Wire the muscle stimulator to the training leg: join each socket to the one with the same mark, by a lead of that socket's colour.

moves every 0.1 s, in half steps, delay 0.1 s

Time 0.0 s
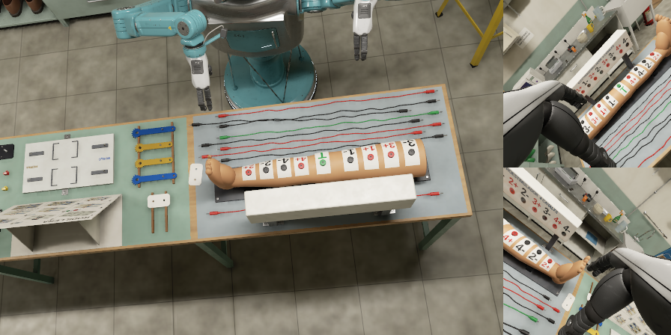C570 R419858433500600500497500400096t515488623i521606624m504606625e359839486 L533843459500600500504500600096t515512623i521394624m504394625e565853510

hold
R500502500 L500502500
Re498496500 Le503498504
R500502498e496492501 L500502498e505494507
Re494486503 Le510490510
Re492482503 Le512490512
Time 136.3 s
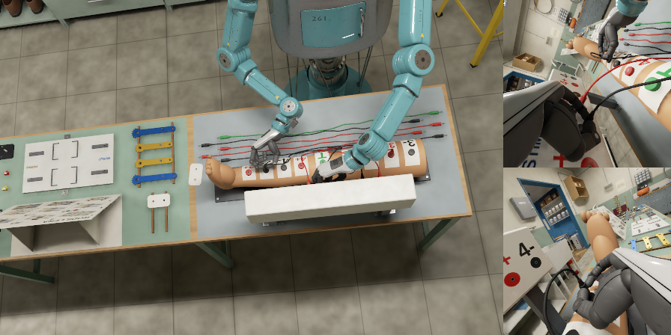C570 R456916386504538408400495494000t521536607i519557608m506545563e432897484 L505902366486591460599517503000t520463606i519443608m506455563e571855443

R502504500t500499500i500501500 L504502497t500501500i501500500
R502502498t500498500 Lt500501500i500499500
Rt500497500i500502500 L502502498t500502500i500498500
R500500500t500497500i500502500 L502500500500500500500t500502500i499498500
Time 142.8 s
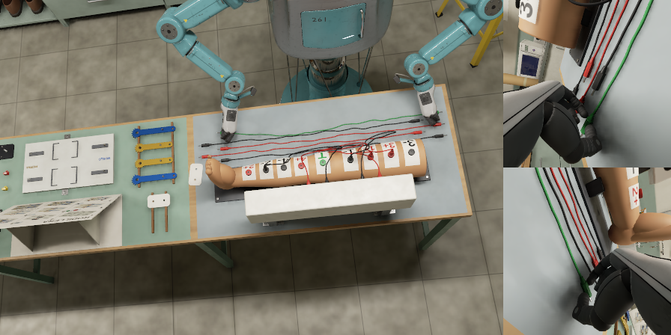C570 R414950436454589498505500400008t517530606i518563607m507543575e388863496 L604951443546589502494500600007t518469606i518437607m506457574e635872501

Li500499501
Ri500501501
Rt501505500i501496501 Lt500496501i500504501
Ri500496501
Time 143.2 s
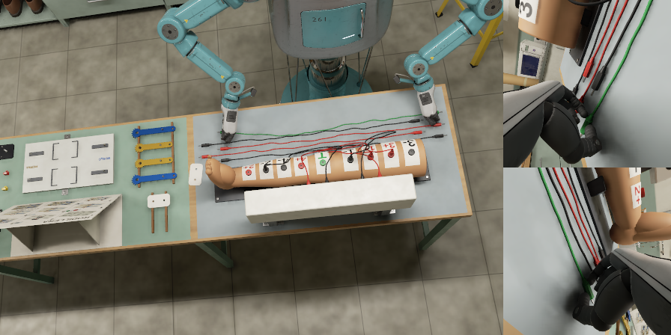C570 R414951435454589498505500400007t517531606i518563607m507543575e388863496 L604951443546589502494500600007t518469606i518437607m506457574e635873501

Li500504501
Ri500496501 Lt500497500i500505500
Ri500496501
Rt500497500i500500501 Lt500501500i500501500
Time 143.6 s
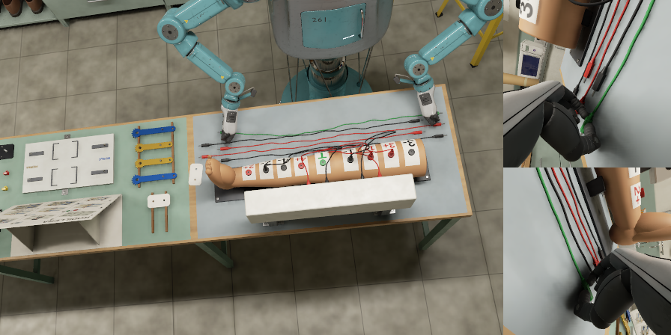C570 R414951435454589497505499400002t518535606i518560607m507543575e388863496 L604951442546589502494501600002t517466607i518441608m506457574e635873501

Rt500500499i500499499m500500499 Lt500501499i500501499
R501508504t501503498i501497498m500500497 Lt501498498i501503498m500500497
Ri501496498 Lt501496498i501505498
Rt501504499i501495499m500500497 Lm500500497
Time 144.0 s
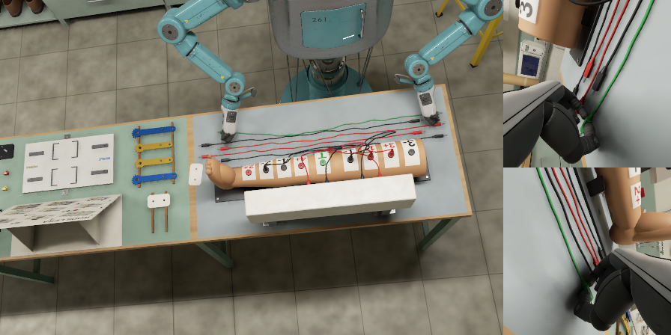C570 R414951435454589497505499400001t518534605i518559606m507543573e388863496 L604951442546589502494501600002t517466606i518442607m506457573e635873501

Rm500500497 Lm500500497
Rm500500497 Lt501496498m500500497
Rt500504499m500500497 Li501505498m500500497
Rm500500497 Lm500500497
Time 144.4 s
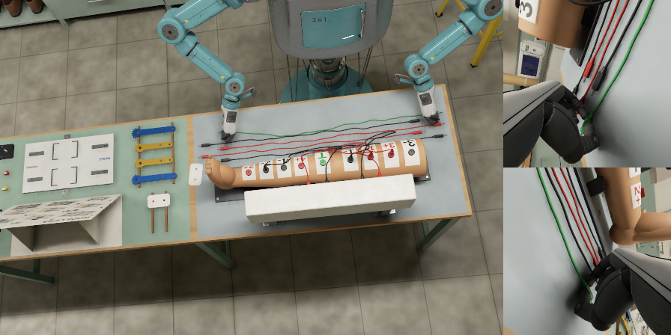C570 R414951435454589497505499400001t518535605i519558607m507544570e388863496 L604951442546589502494501600001t518465606i519442607m507457569e635873501

hold
R501502506t501505498i501495498m500500497 L499500506t501495498i501506498m500500497
R502494512m500500497 L498490511m500500497
R501484526i501494498m500500497 L497482527t500494498
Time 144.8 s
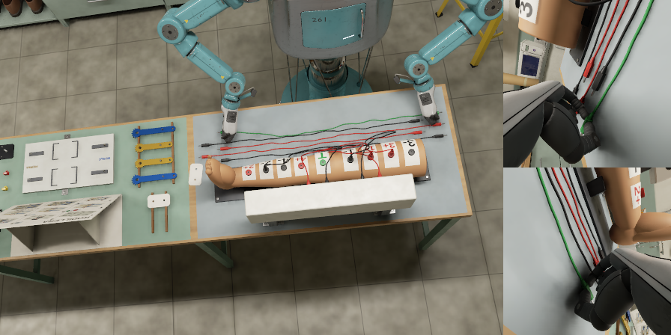C570 R414951435454589498505500400001t517535606i519558607m507544566e388863496 L604951443546589502494500600001t518465606i519442607m507457566e635872501

R499476541i500495499m500501498 L494476548t500496499i500504499m500499498
R500476547t500503499i500497499 L492478558t500498499i500502499
R501480542t500502499i500498499m500501500 L495480550m500499501
R511478528497504494500m500500501 L491474528500506500500m500500502
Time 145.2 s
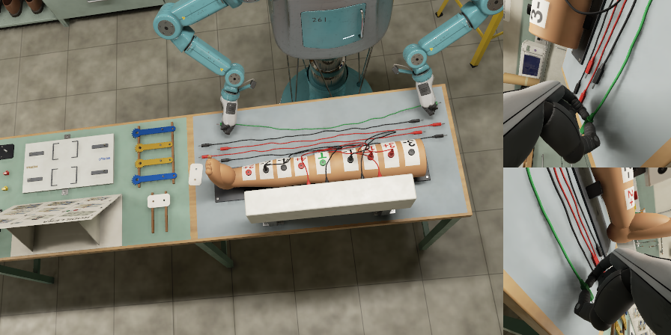C570 R414947444454589498505500400001t518535606i518557608m507544563e385857499 L603946453546589502494500600001t518465606i518443608m507456563e638869506

R531466513491510483500m500500502 L484460503502516502500
R546460498486514476500e497488494 L480448481502524502500
R554464486483516473500 L482446465500528502500
R555468476481518473500 L484446454500530502500
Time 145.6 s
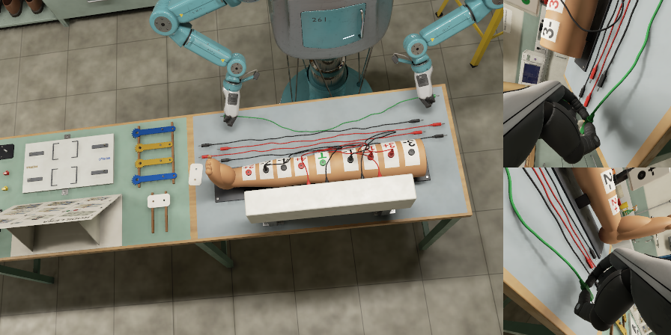C570 R422940446466594494497492400001t518535606i518558607m507544565e384854498 L599937452545589497507499600001t518466606i519443608m507456565e641863506

R556470474481518471500 L487446449500532502500
R556472472481518471500 L487446449501532504500
R556474470483518473500 L485446450501530504500
R558472469483518473500 L483444450500530502500
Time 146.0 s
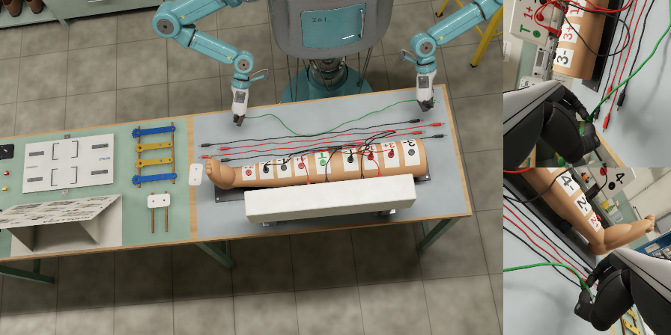C570 R433934441483597485483482403001t518535606i518558607m507545565e386859499 L597927442542590489527499596001t518466606i519443608m507456565e644857504

R558472469481516471500 L481444451500530502500
R556472470481516471500t500503499m500500501 L479444451500530502500
R556470472481518473500 L477444449500532502500
R558468471481518473500 L475446450500532502500
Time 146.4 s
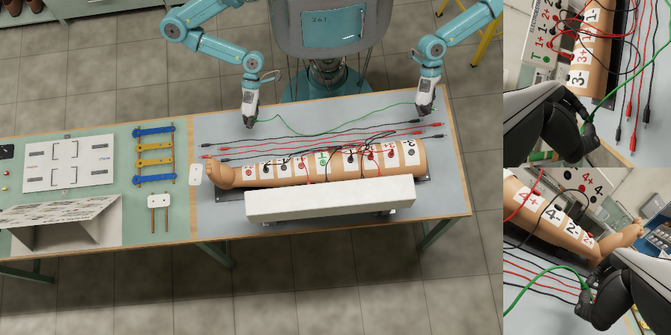C570 R446928434500596474466475409001t517535606i518558607m507544565e390867499 L592915431537591480548499588001t518466606i519443608m507456565e646852501

R556468472481518473500t501503499e535548494 L473448450500530502500e498482466
R556470472483516471500 L469450449500530502500t500497499i501503498m500500501
R556468472483516471500 L468450447500530500500t500498500
R554466474483518471500 L466452447500530500500t500498499
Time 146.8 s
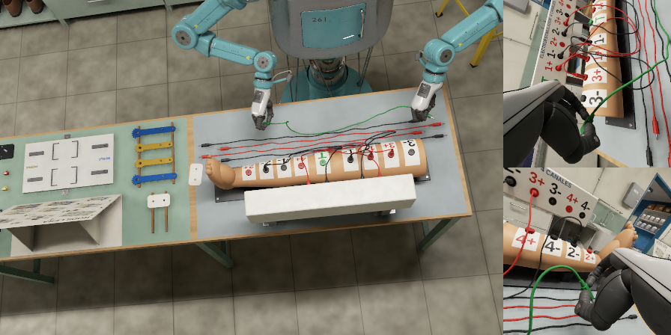C570 R459921427515590460449473418001t518535606i518558607m507544566e398878498 L586904420531591473567500575001t518466606i519443608m507456565e645848494

R555466476483518473500 L464456447500530502500t500497499
R555466476481516473500 L462460446500532502500t500496498i500504498m500500498
R555466476481516471500 L460462444500532500500t500495498
R553466478483516471500e559538491 L460464444500530500500i500505498m500499498
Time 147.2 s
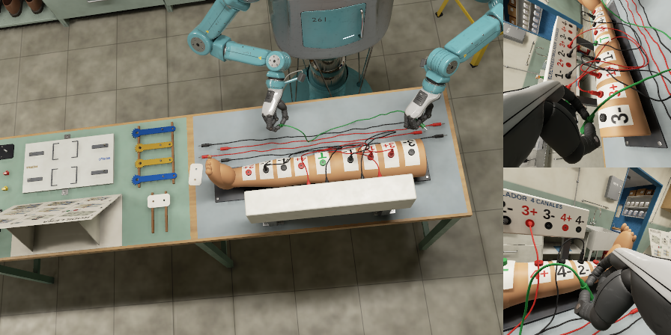C570 R473912421529578444432476431001t518535606i518558607m507544566e413891498 L577894407522592466583500555001t518466606i519443607m507456565e640847481

R551466479483518471500e561534489 L460468444500530500500t500494497i501506497
R549466479483518471500 L459472442500530500500m500499499
R549466481483516473500 L459474442500530500500t501493497
R547468481483516473500 L461474442500532500500
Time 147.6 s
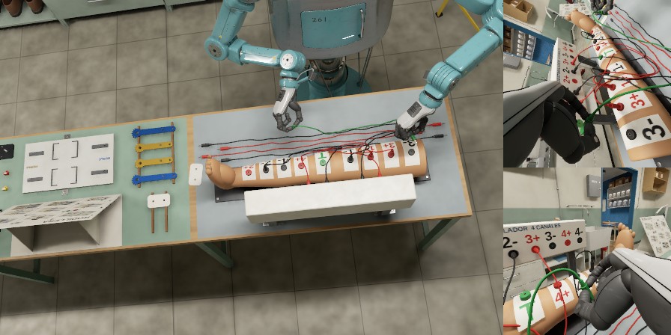C570 R484904416536563431419484443001t518535606i518558607m507544566e427898496 L568887394514592463594500535002t517465606i518443608m507455563e633846468

R545472480481516471500 L465476441500532500500
R541482479481518471500 L472482444500530500500
R533492478483518471500e552512493 L481490449500526500500
R524498484486512478500 L489496463500520500500
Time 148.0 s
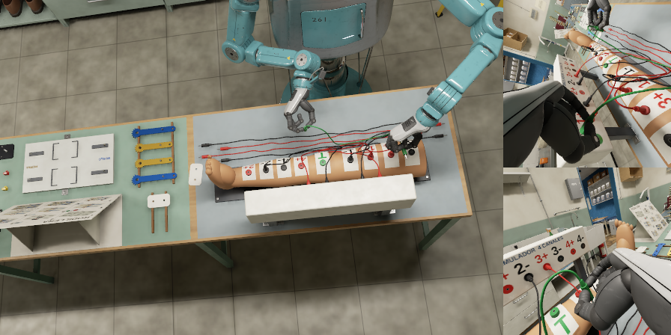C570 R492899411538548421411494454001t518535606i518558607m507544566e437901496 L562883383506592461599500516002t518465606i518443608m507455563e625846460

R511502492 L495498483
hold
R500500500500500500500 Lt500496498i501505498
R500500500 Lt500497499i500503499
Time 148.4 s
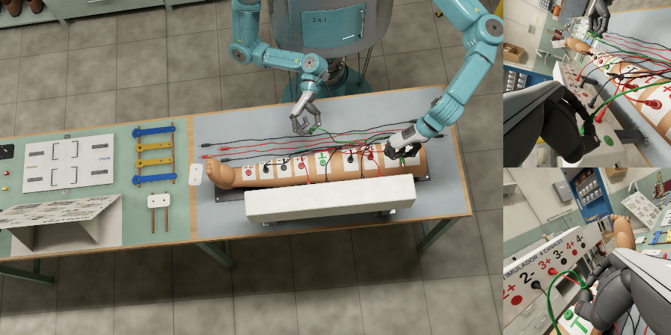C570 R495898409537539416409500459001t518535606i518558607m507544566e441902495 L560882379503592461600500507002t518465606i518443608m507455563e620845456

Lm500501501
Lm500501502
L500502502i501503498
hold
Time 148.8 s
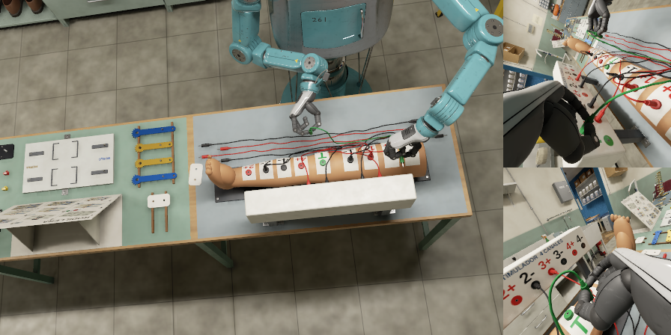C570 R495898409537539416409500459001t518535606i518558607m507544566e441902495 L560882379503592461600500507001t517465606i518443608m507455564e620846456

hold
hold
R512494474 L502520500502500502500
R525490445498502502500 L504540497
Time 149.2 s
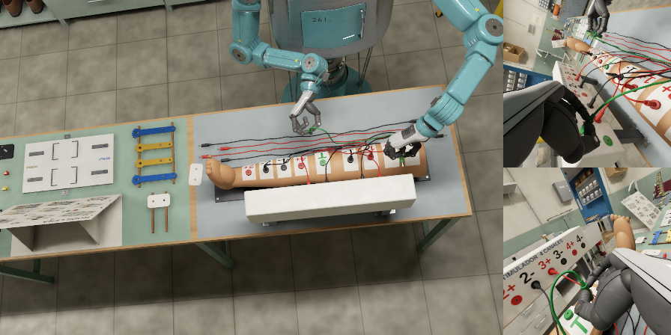C570 R495898409537539416409500459001t518535606i518558607m507544566e443902493 L560883379503592461600500507001t517465606i519443608m507456565e620846456

R534486429497502505500 L503552495
R534490427497500505500e540490442 L503552495502500500500
R528512440i501496499e528490452 L501548496
R521536456498500502500t500504498i501496498m500500499 L501544496502500500500
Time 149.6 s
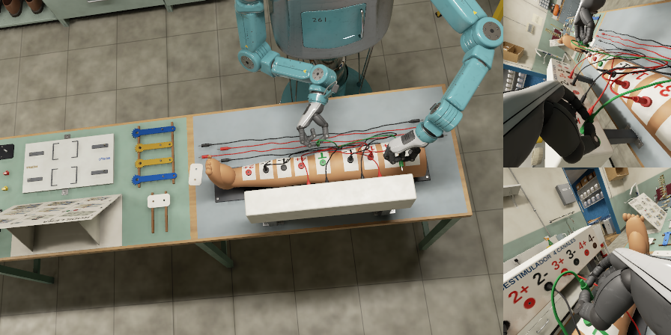C570 R501896396536538415408497460001t518535606i518558607m507544566e450901485 L561892378502593462600500507001t517465606i519443608m507456565e619850456

R510546476t500505498i501495498m500500498 L502536498
R503540493i501495497 L502528500502500500500
R500524502m500500498 L500514500
Rt501503499i500497499 L500506500
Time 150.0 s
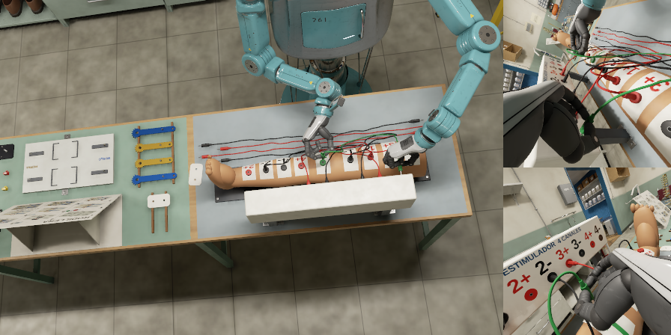C570 R504904389535538414408495460001t517535606i519557608m507545564e453901482 L561900378502593464600500507001t517465606i519443608m507456565e618853456

Rm500500501
R500500500
Rm500500502
hold
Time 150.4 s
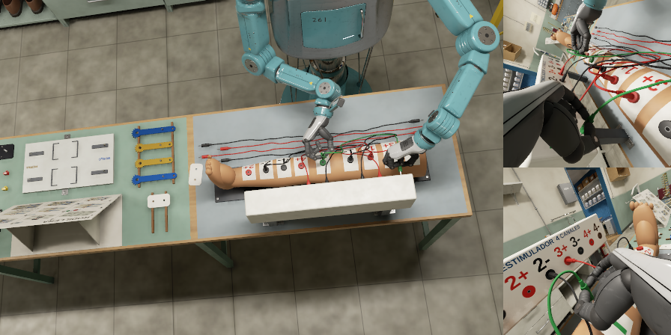C570 R504905390535538415408495460001t518535606i518557608m507544565e453901482 L561901378503593464600500507001t517465606i519443608m507456565e617854456

L500498500
hold
L500498500
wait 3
R500506500498500500500 L496504491
R500512498496498501500 L495508483502502502500
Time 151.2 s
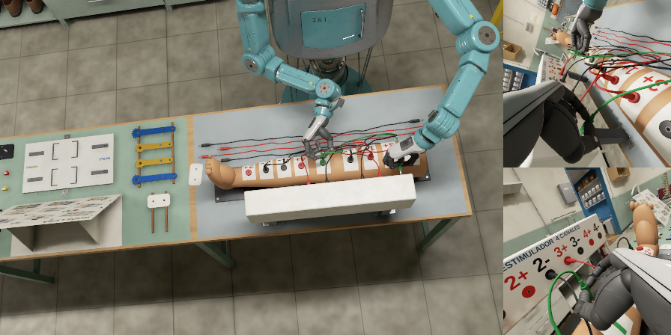C570 R504905390535538414408495460001t518535606i518557608m507544565e453901482 L561900378503593464600500507001t517465606i519443608m507456565e617854456

R499514496 L495506483
R497512494 L496504489
R497510496 L496504491
R499510496 L496504489
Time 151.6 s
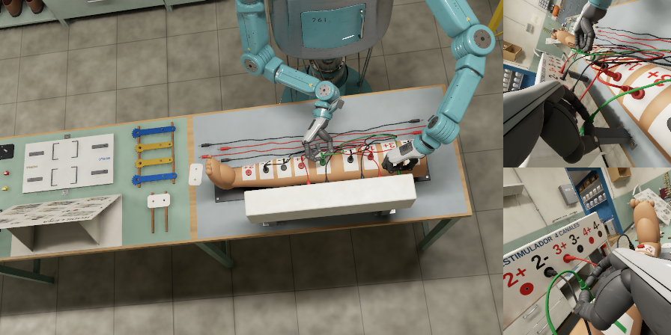C570 R504908389536537414409494459001t518535606i518557608m507544565e452901482 L560902375502594465600501506001t517465606i519443608m507456565e614854454

R500512498 L500500488
R500510500 L502498489
hold
Ri501497498 Li500504498m500500501
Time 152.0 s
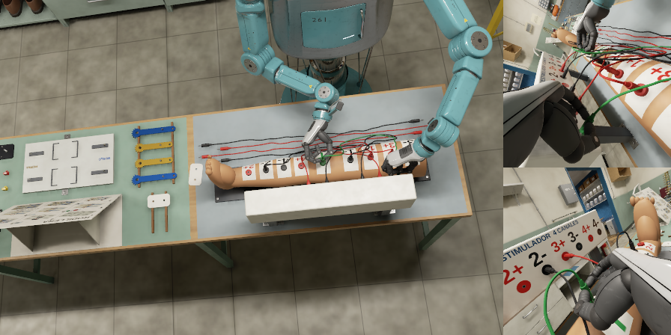C570 R504910389536536414409494459001t518535606i518557608m507544565e452901483 L560902373502594465600501506001t518465606i519443608m507456565e612854452

Rt500504498i501496498 Lt501496499m500500499
Rm500500499 Li501505497
R502502500t500507496i501493496 Lt501492497i502508496
Rt501515492i503487492m499500500 Lt501485492i503514491m500500501
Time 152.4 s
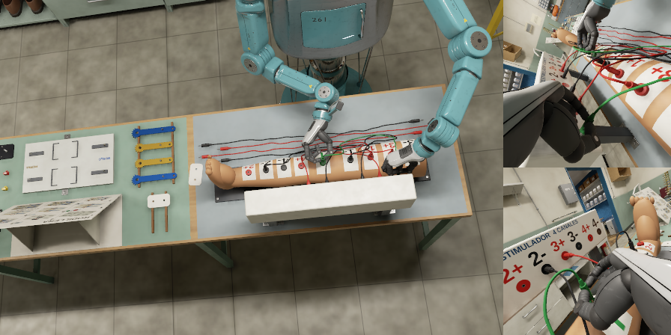C570 R504910389536537414409494459001t519535606i519557608m507544565e452901483 L560902373502594465600501506001t518465606i519443608m507456564e612854452

Rt502523485i504480485 L501500496t502477485i504521484m500500501
R502504500t503525483i506478483m500500499 Lt503475483i505523482m500500499
Rt503525482i506477482 L503500495
R502506500 L505500493
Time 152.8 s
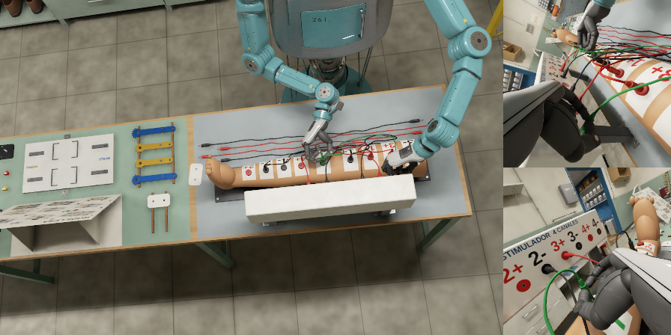C570 R504910389536537414409494460001t519535607i518557608m506544565e453901483 L560902372502594465600501506000t519465607i519443607m507456565e611854452

R502508500m500501499 Lt502475482
R504512501 L508500488m500499499
R504516501 L509500482
R504522501 L509500480
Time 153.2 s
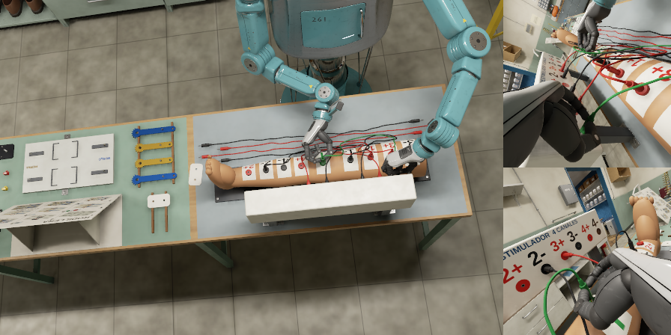C570 R504911389536536414409494460001t519536607i518557608m506545563e453901483 L560902371501594465600501505000t519464607i519443608m507455563e610854451

R506522501t503526481i506476483 L511498480
R507524503 L512496478
R507524503 L512494474t501478484i506524481
R507526503i506475480 L510494476
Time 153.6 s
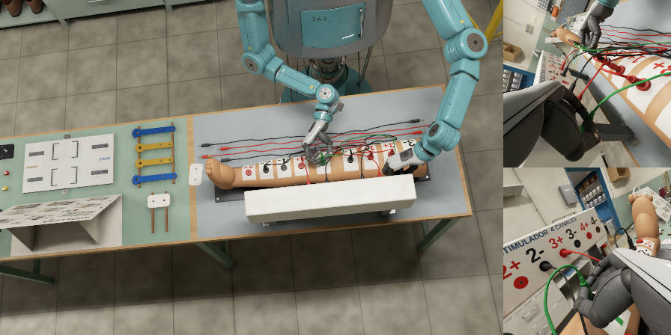C570 R504912389536535414409494460000t521538606i518558609m506545563e453901483 L560903370501594466600500505000t521462605i518443608m507455563e608854450

R505526503e498500500 L507496481
R503520504e496498499
hold
hold
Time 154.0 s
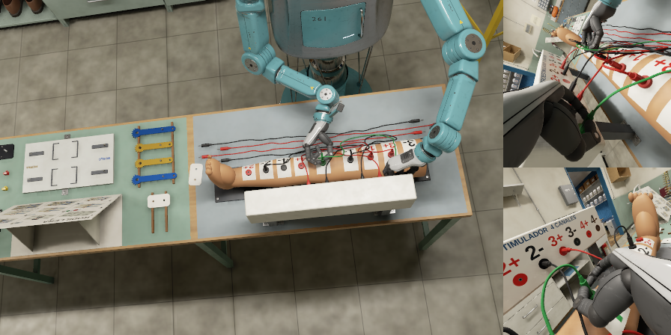C570 R504914389536535414409494460000t522539606i519558609m506545563e453901482 L561902369501594466600500505000t520463605i519443608m507455563e607853450

hold
L507496481
L506496479
L508496476
L508498476
L510496478
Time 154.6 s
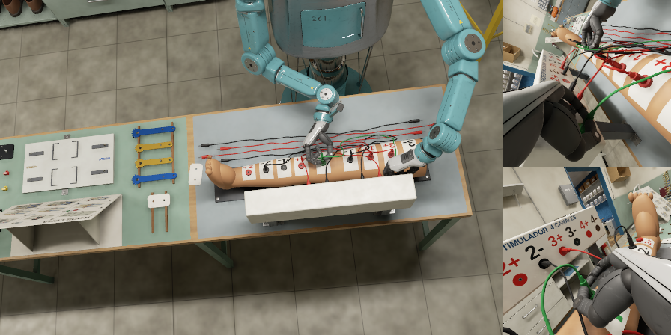C570 R504914389536536414409494460000t522539606i519558609m506545563e453900482 L561903369501594466600500505000t521462605i519443608m507455563e607853450

L510496478
L510494478
hold
L508494478
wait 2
R502510502t500521485i505476482m500499500 L506498487t500488493i503514492
R502504500t498510493i503487491m500499504 L503500493t500499500i500501500
R502502500t496496500i500502497m500500506 L501500496t500501500i500499500
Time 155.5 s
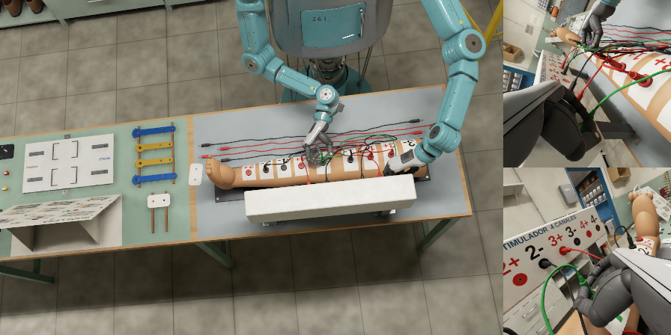C570 R504914389536536414409494460000t522538606i518558609m506545564e453901482 L561902369501594465600500505000t522463605i518442608m507455563e608853450

R502502500t496490501i500507499m500498508 Lt500501500i500498500
Rt496489501i499508499m500499505 L502502500t500502500i500498499
R500500502t497491501i499507500m500501503 L500500502t500503500i500498499
R495498509t499497500i499502500m500500503 L500492502t498508502i499493499m500502503
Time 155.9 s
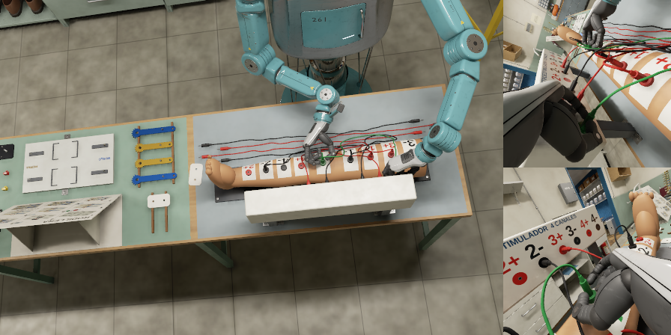C570 R505914389536537414409494459010t518529606i518565607m506543571e453901482 L561902369502593464600501506003t522465605i518439608m507455563e608853450

R491496520m500500503 L501480504t497507502m500501505e510484498
R485492531t501501500 L499464508t497504501i500496500m500501509
R479484540 L501458516t498501500m500501507
R465474545506494509500i500499500 L506462535500490498500i500501500m500500506
